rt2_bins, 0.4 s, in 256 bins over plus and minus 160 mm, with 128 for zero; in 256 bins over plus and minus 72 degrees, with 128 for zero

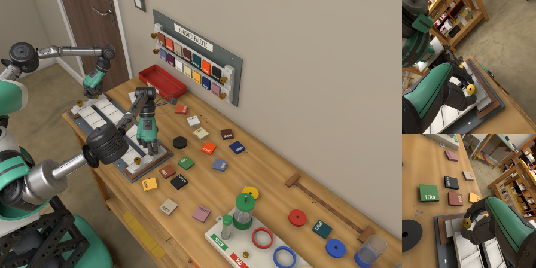R 534 -223 58, -1 1 -100, -63 -78 0, 22, tips 16 28 124, 23 66 125, 6 64 124, -10 41 56, -22 42 51. L 534 226 60, 0 0 -100, 99 -14 0, 21, tips 14 -28 124, 24 -65 125, 7 -64 125, -10 -43 56, -22 -42 51. Base. Camera 109 -972 1042, 46 51 -73, 74 -67 -1

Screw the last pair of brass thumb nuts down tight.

0 129 127 128 128 127 212 166 127 124 128 128 131 129 128 133 129 128 127 134 128 127 131 129 129 128 128 128 211 165 129 132 128 128 123 128 128 123 128 128 129 132 128 130 131 128 128 128
